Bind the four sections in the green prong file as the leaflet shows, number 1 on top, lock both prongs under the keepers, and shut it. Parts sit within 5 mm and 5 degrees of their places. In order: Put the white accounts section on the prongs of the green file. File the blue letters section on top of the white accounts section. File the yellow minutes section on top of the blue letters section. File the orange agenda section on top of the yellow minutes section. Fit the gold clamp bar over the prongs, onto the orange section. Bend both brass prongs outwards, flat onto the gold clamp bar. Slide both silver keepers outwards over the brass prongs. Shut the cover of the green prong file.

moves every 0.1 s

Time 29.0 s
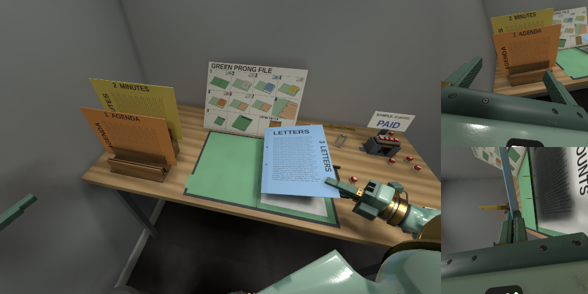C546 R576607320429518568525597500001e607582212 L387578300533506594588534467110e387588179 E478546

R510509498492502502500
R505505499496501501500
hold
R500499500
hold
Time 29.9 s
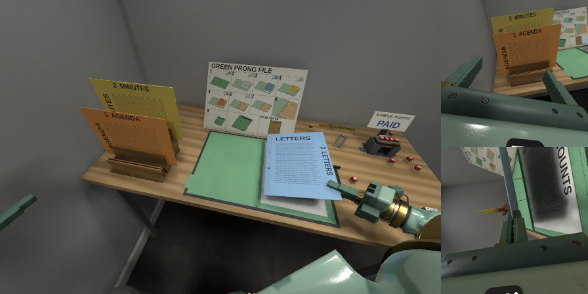C546 R579611320429521568524597495001e609581213 L387578300533506594588534467110e387588179 E478546

R500508500
R500508500
R500508500
R500509500
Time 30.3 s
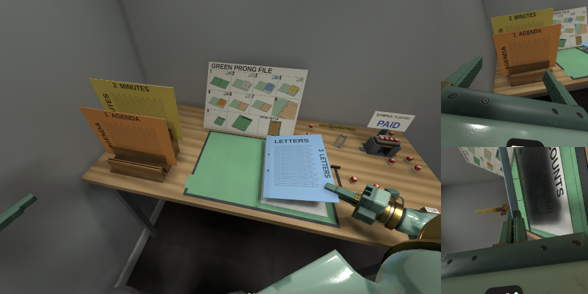C546 R579615320429521567524597495001e608583214 L387578300533506594588534467110e387588179 E478546

R500510499
R500507499
hold
hold
hold
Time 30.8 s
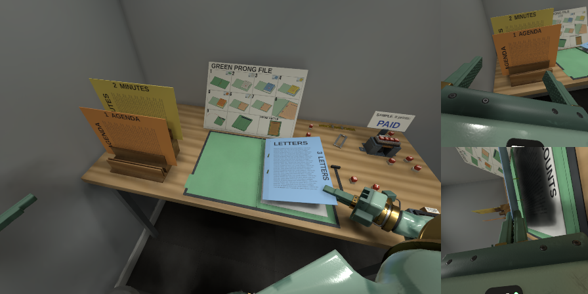C546 R579617320429521567524597495001e608584214 L387578300533506594588534467110e387588179 E478546

R500499500500500500517
hold
hold
hold
R500501500500500499500
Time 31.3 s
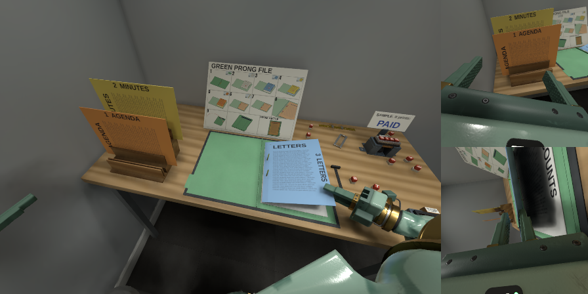C546 R579617320429521567524597495018e608584214 L387578300533506594588534467110e387588179 E478546

R501503500499500497500
R501505500498500493510
R500509499498500489500
R500511499497500486508
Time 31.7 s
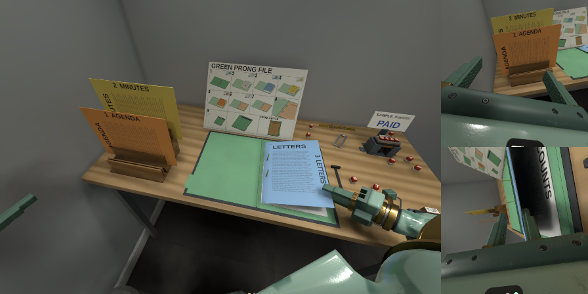C546 R579620320431529567533594493029e610582214 L387578300533506594588534467110e387588179 E478546

R501512499496500485500
R502512499496500484506
R504512499496500484500e512484504
R507509498497500485500e508488502
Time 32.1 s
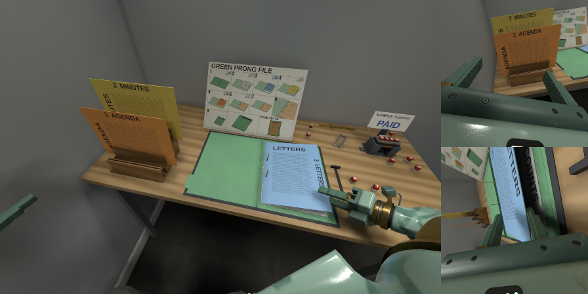C546 R580625320441548565554583488043e615575216 L387578300533506594588534467110e387588179 E478546

R511505497497500486500e505490499
R513503497498500488500e503493498
R510501498498500491500e501496498
R506501498499500495500e500498498
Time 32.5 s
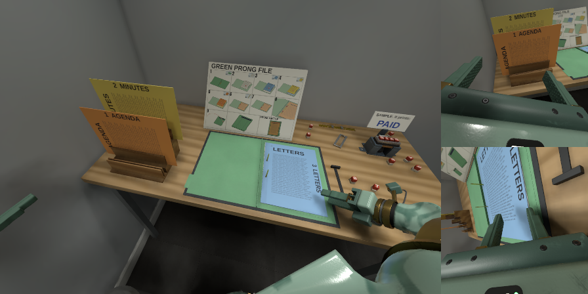C546 R584627319450560563568572485043e616572215 L387578300533506594588534467110e387588179 E478546

Re499500498
hold
hold
R498491501499500499500e499500498
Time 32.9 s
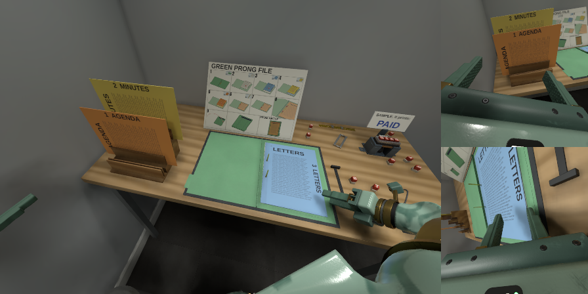C546 R585627318451561563569571485043e616572215 L387578300533506594588534467110e387588179 E478546

R494481502499499499500e497503497
R485471506501497497500e495509501
R475468512502494495500e496517510
R464478520503490494500e505517527
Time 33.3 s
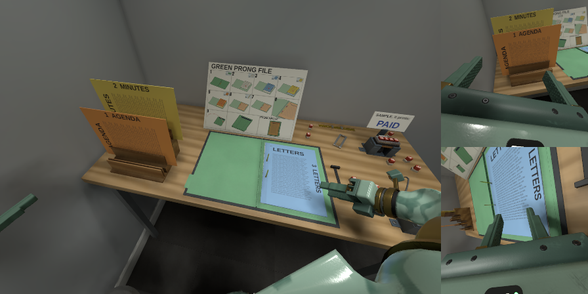C546 R579617321452563561573567488043e615576216 L387578300533506594588534467110e387588179 E478546

R456492525505486494500
R453500528505484494500
R453502528506483494500
R452499527506483493500
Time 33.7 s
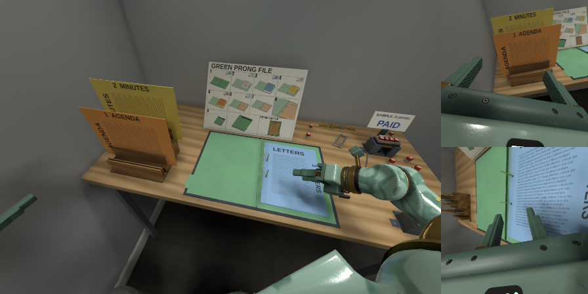C546 R559615333445563554579560510043e620581237 L387578300533506594588534467110e387588179 E478546

R452496525506483493500
R455491523505483494500
R459488521505484494500
R464486517505486495500
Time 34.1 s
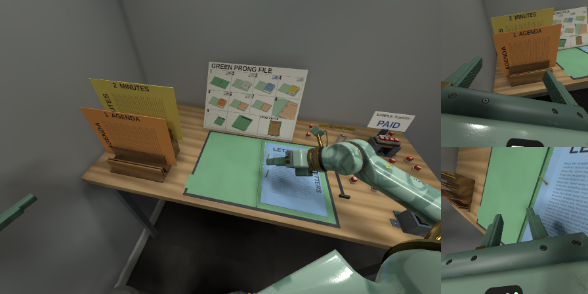C546 R540612343439565545579551534043e621580263 L387578300533506594588534467110e387588179 E478546

R469486514504488496497
R473485512504489496497
R475485511504490496500
R474482511503489496500
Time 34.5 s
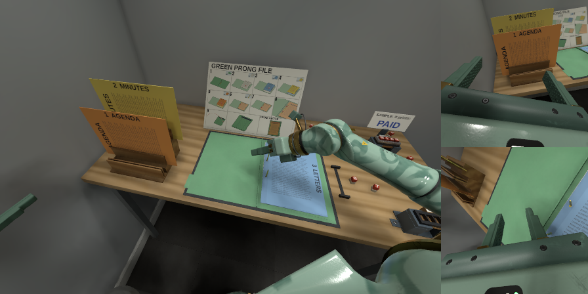C546 R528605348437567539576543549040e617577280 L387578300533506594588534467110e387588179 E478546

R471478512504488496500
R469474512504487495500
R467471512504486495500
R465467513505486495500
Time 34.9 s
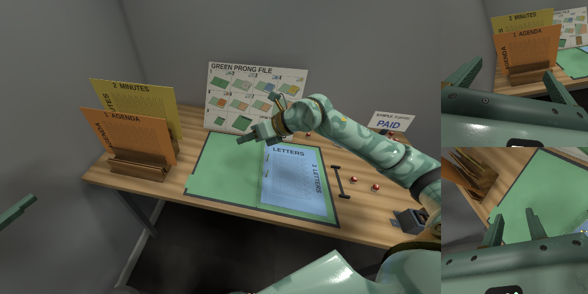C546 R515595354435570531568534565040e608576296 L387578300533506594588534467110e387588179 E478546

R464464513506485495497
R463462514506484494500
R463461514506484494500
R462460514506485494500
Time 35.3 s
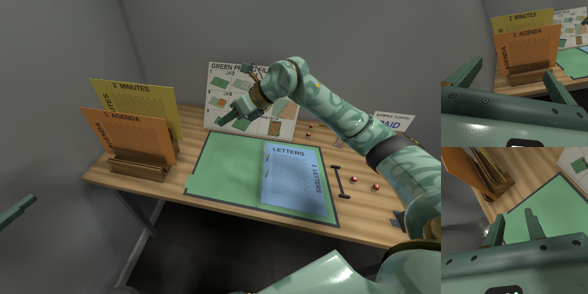C546 R499580359436574522553522582037e591570313 L387578300533506594588534467110e387588179 E478546

R462461514505485494500
R462462514505485494500
R461464514505485494496
R459468514505487494500
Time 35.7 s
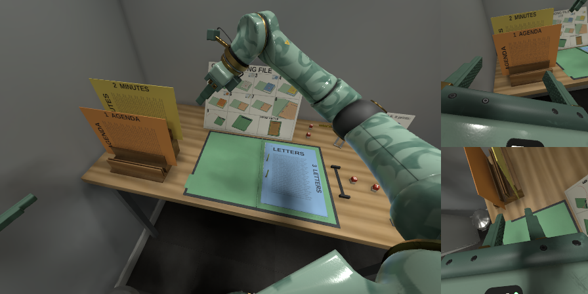C546 R482564365439578513535512593033e571556326 L387578300533506594588534467110e387588179 E478546

R458472514504489494500
R457479513503491494500
R457486513502494495500
R459493512501497496500
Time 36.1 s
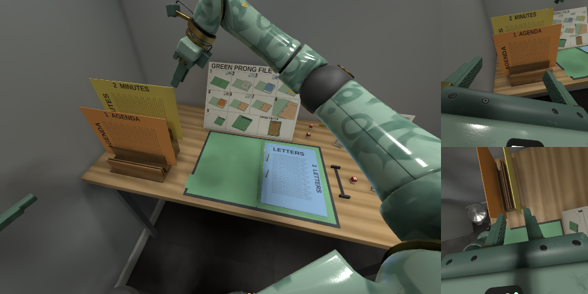C546 R464555370446584507522506597033e548540329 L387578300533506594588534467110e387588179 E478546

R462498511501499496500
R471501508500501497500
R479501506500501498500
R490501504
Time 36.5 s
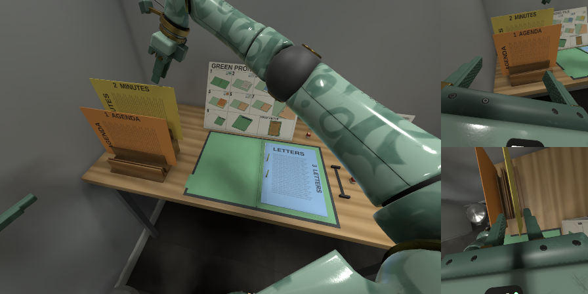C546 R451555374450586506521506598033e529532324 L387578300533506594588534467110e387588179 E478546

R497500501
hold
hold
R500507499500500500497
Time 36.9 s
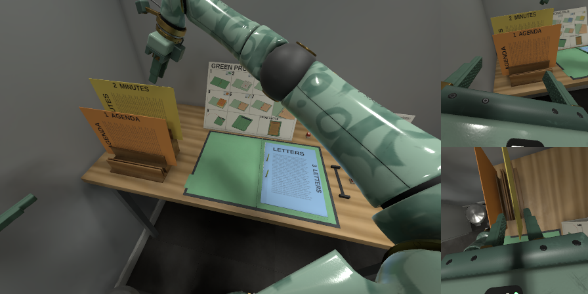C546 R450555374450586506521505598033e527531324 L387578300533506594588534467110e387588179 E478546

R500515497500500500494
R500520498
R501521499500500500497
R500519499
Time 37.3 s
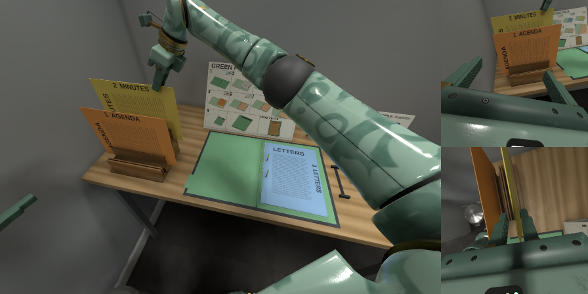C546 R450563374450586506521505598024e530537325 L387578300533506594588534467110e387588179 E478546

R500516499
R501508499
R501502499
hold
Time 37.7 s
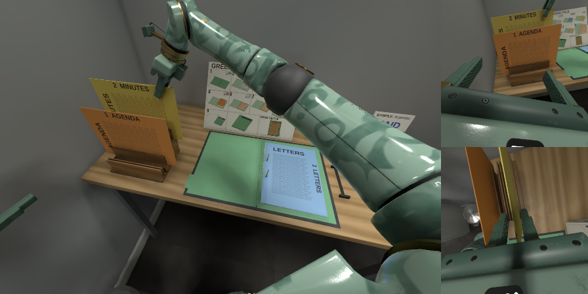C546 R450567373450586506521505598024e531540325 L387578300533506594588534467110e387588179 E478546

hold
hold
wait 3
R501499499500500500476
hold
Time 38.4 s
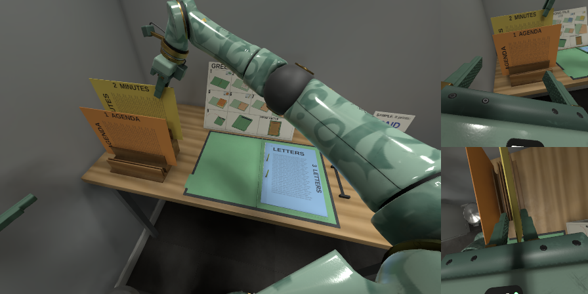C546 R450567373450586506521505598009e531540326 L387578300533506594588534467110e387588179 E478546

hold
R500499499500500500500
hold
hold
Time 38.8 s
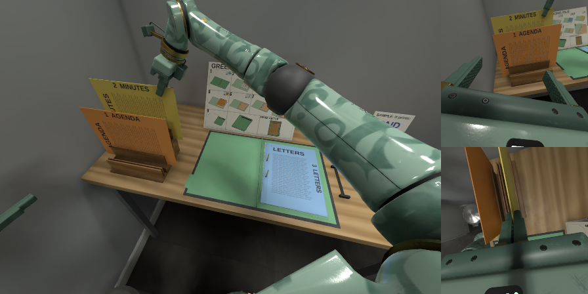C546 R450567373450587507522504597001e531540326 L387578300533506594588534467110e387588179 E478546

R500490500
R501480500
R505468500500500502500
R511464499501500505500e513492503
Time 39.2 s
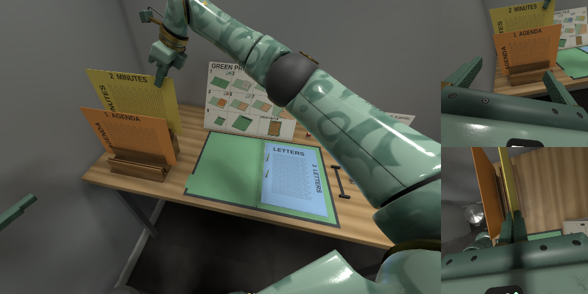C546 R451557374449586507522505597001e531535325 L387578300533506594588534467110e387588179 E478546

R518474497502500509500
R524490495502500511500
R530499494502500513500
R533500492503501515500
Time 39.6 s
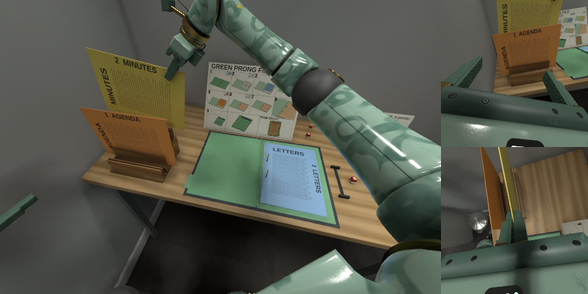C546 R462553372436576511521505598001e547543329 L387579300533506594588534467110e387588179 E478546

R538500490503501517500
R541501489503500518500
R543501489504500519500
R544501489504501519500
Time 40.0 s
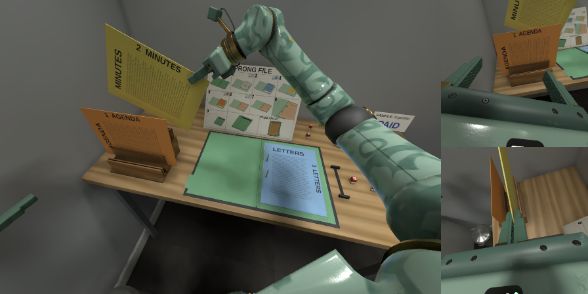C546 R479553368418555516522504598001e571561325 L387579300533506594588534467110e387588179 E478546

R544500489503501519500
R544500490503500519500e541536468
R544500490504500519500e536535465
R545500490504501518500e531533462
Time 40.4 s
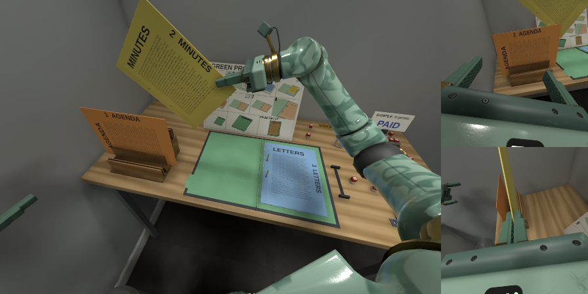C546 R498553363406530519521505598001e589576311 L387578300533506594588534467110e387588179 E478546

R545499490504501518500
R545499489504501519500
R545500489503501519500
R546502489501502519500e505531459
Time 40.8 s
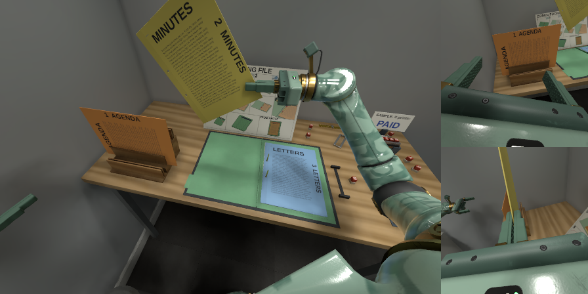C546 R518553359402503521521505598001e598589294 L387578300533506594588534467110e387588179 E478546

R546505488499503518500e499530458
R544510486496504516500e498527457
R538515484491506513500e499522457
R532521484486506510500
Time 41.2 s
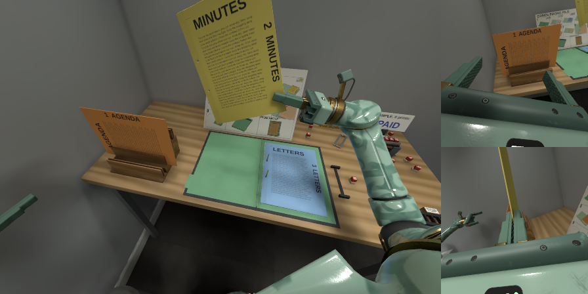C546 R536558352406484529526519595001e598600276 L387578300533506594588534467110e387588179 E478546

R526523484483506508500
R522524484482506507500
R520524484482506506500
R520524484482506505500
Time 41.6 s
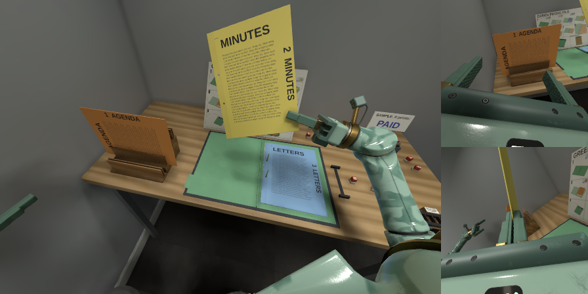C546 R545568346410485542532545584001e599604258 L387578300533506594588534467110e387588179 E478546

R520524484483505505500
R521524484483505505500
R520524484483506505500
R520524484483506505500
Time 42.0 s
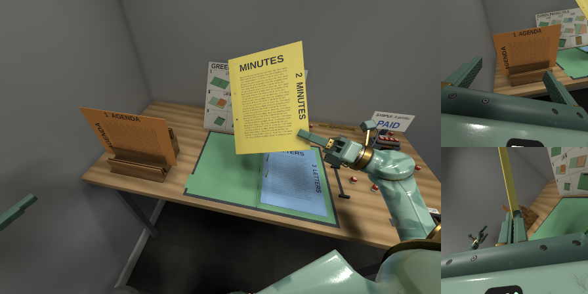C546 R554579339415492553534567566001e599604242 L387578300533506594588534467110e387588179 E478546

R520524483483505506500
R520524483483505506500e495496470
R520525484483506505500
R520525484483506504500
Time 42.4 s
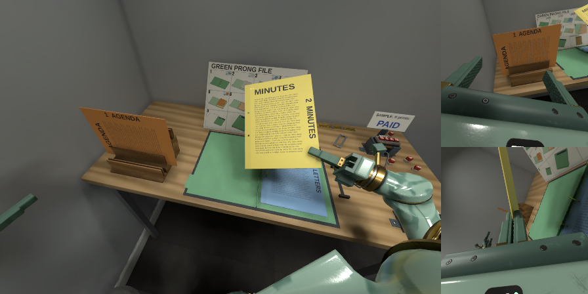C546 R563590332421500561533584543001e597602229 L387578300533506594588534467110e387588179 E478546

R520524483483506505500
R520524483483506505500
R520525483483505505500
R520525483484505505500
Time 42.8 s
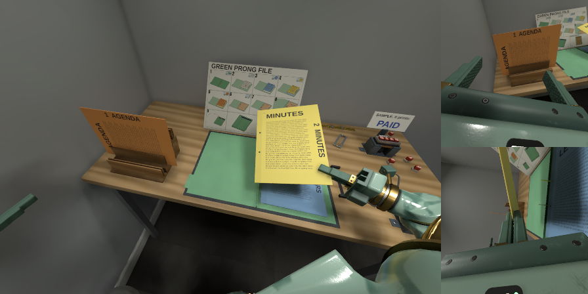C546 R571600325426511566529594517001e598597219 L387578300533506594588534467110e387588179 E478546

R519523484485505505500
R517520486486505504500
R513516489489504503500
R509511492492503502500
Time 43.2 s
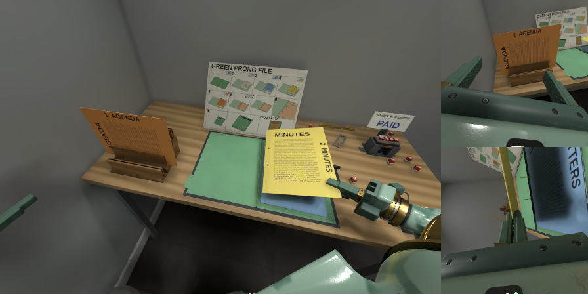C546 R578609319429520568524597497001e598592213 L387578300533506594588534467110e387588179 E478546

R504505496
R501501499
hold
R500499500
R500500500
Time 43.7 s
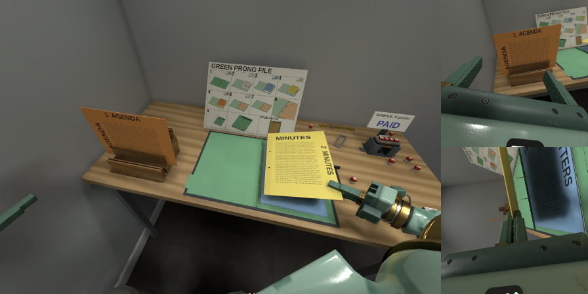C546 R579610319430521568524597495001e599591212 L387578300533506594588534467110e387588179 E478546

R500503501
R501505502501499501500
R501506501
R500506500500499500500
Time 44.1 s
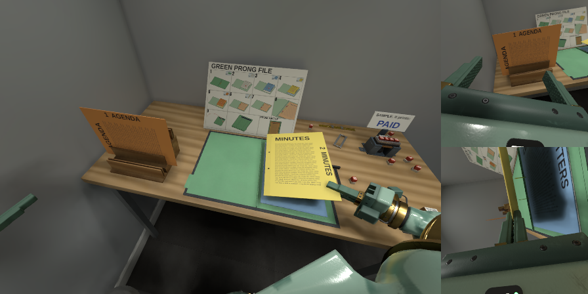C546 R579612319429520567523597495001e599592213 L387578300533506594588534467110e387588179 E478546

R500506500
R500506500
R500507500
R500508500
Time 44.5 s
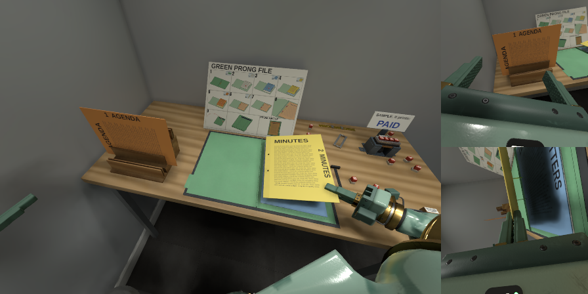C546 R579615319429521567524597495001e598593213 L387578300533506594588534467110e387588179 E478546

R500509500
R500508500
R500505500
hold
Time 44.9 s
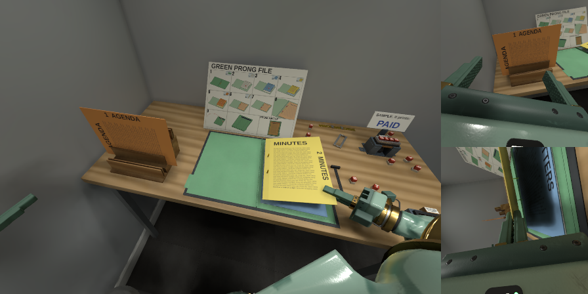C546 R579618319429521567524597495001e598594214 L387578300533506594588534467110e387588179 E478546

hold
hold
R500499499500500500517
hold
hold
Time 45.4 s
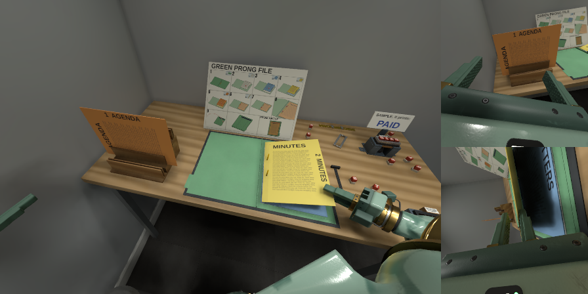C546 R579618319429521567524597495018e598594214 L387578300533506594588534467110e387588179 E478546

R500500500
R500501500500500499500
R500502500499500496500
R500505500498500493510
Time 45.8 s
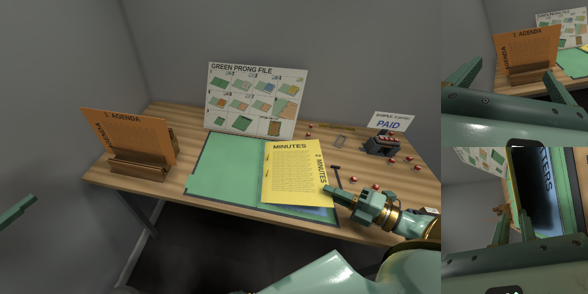C546 R579619319430524567528596494019e598593214 L387578300533506594588534467110e387588179 E478546

R500508500498500489500e503496498
R501510499497500486508
R501510499497500485500
R502510499497500485506
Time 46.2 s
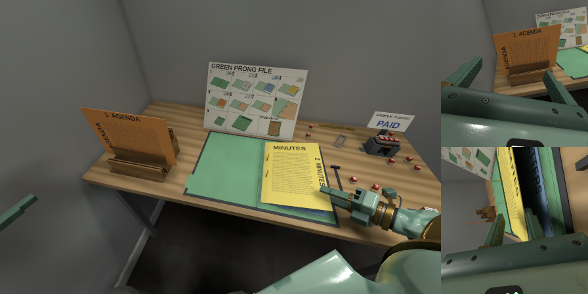C546 R579623319437541566546588490043e601590213 L387578300533506594588534467110e387588179 E478546

R504510499496500484500
R508508498496500484500
R512505497497500485500
R512503497498500488500
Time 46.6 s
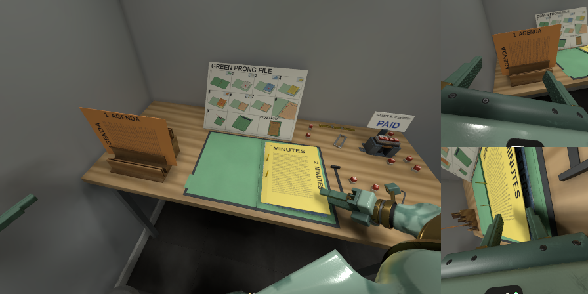C546 R583626318448557563565575486043e606585212 L387578300533506594588534467110e387588179 E478546

R510502498498500492500
R506501498498500496500
hold
R500500500500500499500
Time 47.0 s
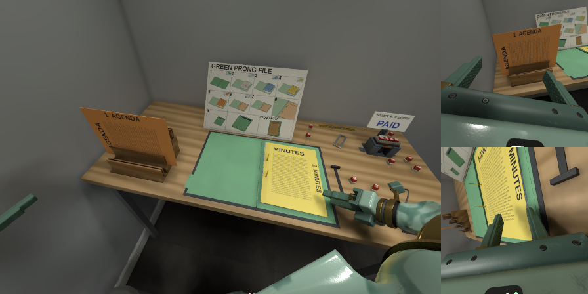C546 R585627318451561562569571484043e608583212 L387578300533506594588534467110e387588179 E478546

R500500500
hold
R499495500
R497487501
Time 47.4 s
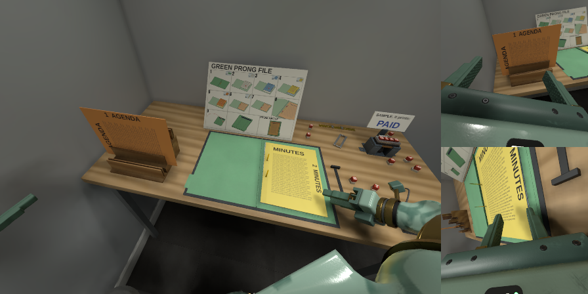C546 R585625318452561562569570484043e608582212 L387578300533506594588534467110e387588179 E478546

R491478504500498498500
R482471508501496496500
R472474514502493495500
R462486520504488494500
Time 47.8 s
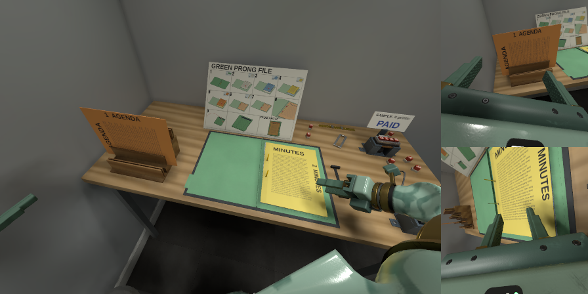C546 R575615323451563560575566491043e612580216 L387578300533506594588534467110e387588179 E478546

R456496525505485494500
R454500526505485494500
R453501525505484494500
R453499524506483494500
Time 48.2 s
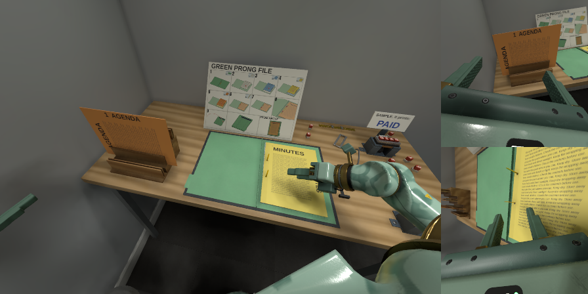C546 R556615334444564552580559514043e618583237 L387578300533506594588534467110e387588179 E478546

R454496522506484494500
R454492519506484494500
R455489516506483494500
R457486513505484494500
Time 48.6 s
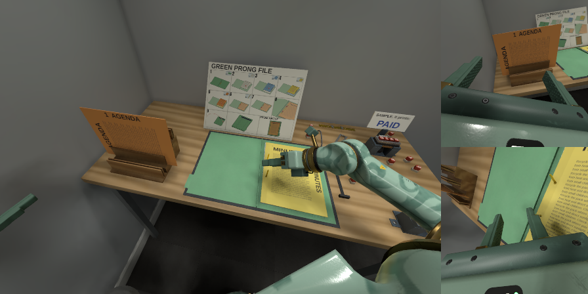C546 R536611342438565544579549538043e619583261 L387578300533506594588534467110e387588179 E478546

R459484510505484494497
R461482508505485494500
R463480507505485494500
R463478505505485495500
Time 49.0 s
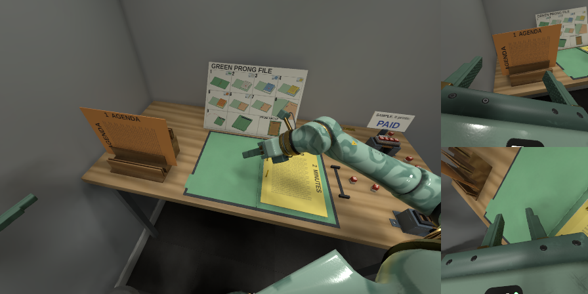C546 R520603345436569535572538558040e614580282 L387578300533506594588534467110e387588179 E478546

R462477504505485495500
R461475503505485494500
R460472502505484494497
R459470501505484494500
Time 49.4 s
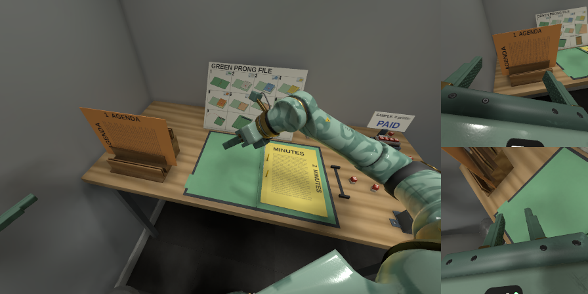C546 R503593346436572525560527575037e601579300 L387578300533506594588534467110e387588179 E478546

R459469501505484494500
R459469502506484494500
R459469502506483494500
R458470502505484494500
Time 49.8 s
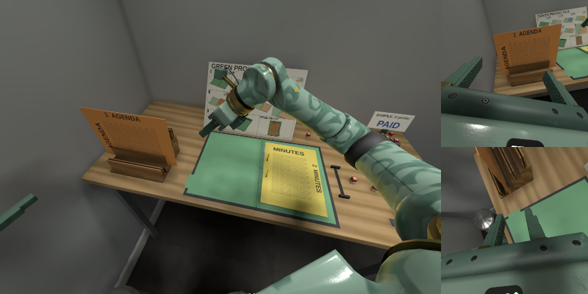C546 R485580347438577516542515589037e583572316 L387578300533506594588534467110e387588179 E478546

R457471502505485494497
R455474503504486494500
R454478505503488494497
R453484507503491494500
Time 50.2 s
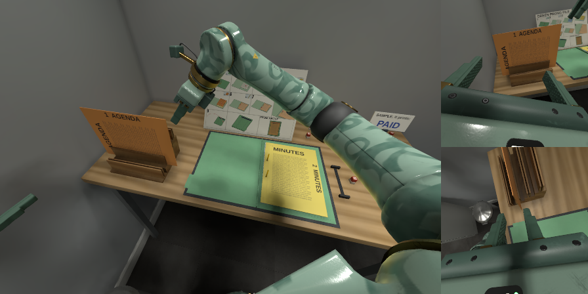C546 R465570348443582508525507597032e562560326 L387578300533506594588534467110e387588179 E478546

R453490509502494494500
R455497511500498495500
R462500510500500496500e455487496
R474502507500501497500
